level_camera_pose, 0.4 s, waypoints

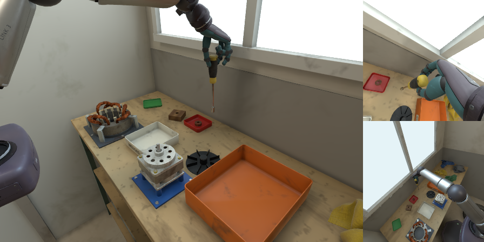R 109 202 736, 0 100 0, 91 0 42, 34, tips 15 24 124, 24 66 124, 6 81 125, -10 40 66, -22 39 60. Base. Camera 1360, -3 51 86, 100 5 0
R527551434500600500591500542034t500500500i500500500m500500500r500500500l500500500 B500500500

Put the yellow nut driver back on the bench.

R544576425487598515591506542020t505521494i497484495m501500500l501500499
